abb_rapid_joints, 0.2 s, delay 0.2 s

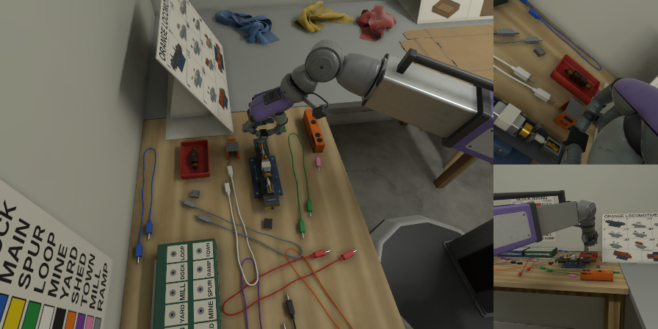R joints 31 98 149 17 -65 -29, 696 -315 81, 0 -1 -100, 100 -7 0, 0, tips 17 33 104, 19 61 104, 7 31 72, -8 28 66, -17 31 58. Torso joints 495. Base. Camera 804 128 625, -8 -55 -83, -99 14 0
MoveAbsJ [30.9,97.9,148.6,16.9,-64.9,-29.5], vmax, fine, tool0;
g_MoveTo 0.0;
Set_thumb [17.4,33.5,104.2];
Set_index [19.0,61.5,103.9];
Set_middle [6.9,31.2,71.9];
Set_ring [-7.8,28.1,66.2];
Set_little [-16.6,30.5,57.8];
Set_torso [495.2];
Set_base [0.0,0.0,0.0];

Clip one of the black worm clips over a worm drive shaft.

MoveAbsJ [30.7,95.0,143.7,17.8,-62.3,-30.5], vmax, fine, tool0;
Set_thumb [18.5,42.8,99.3];
Set_index [20.4,53.0,99.3];
Set_middle [6.9,31.9,70.3];
Set_ring [-7.8,28.2,63.5];
Set_little [-16.6,30.6,56.6];
